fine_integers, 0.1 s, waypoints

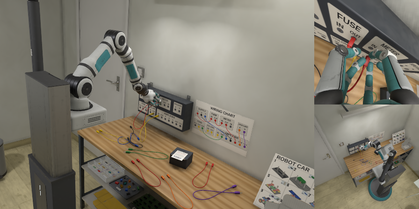R 765 123 1041, 75 -7 -66, -29 -93 -23, 40, tips 0 -36 147, 22 -7 147, 21 29 147, 3 11 145, -4 -10 144. Base. Camera -544 -1134 1688, 68 65 -34, 71 -70 9
76503,12280,104132,-27287,5541,-12445,4000,0,-3611,14689,2176,-705,14691,2121,2928,14693,280,1139,14496,-388,-1012,14403,0,0,0

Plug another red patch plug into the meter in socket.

77392,12313,103925,-27607,5192,-11610,2573,0,-3630,14694,2161,-712,14694,2134,2932,14688,2,-304,13963,306,343,13755,-11,-52,0
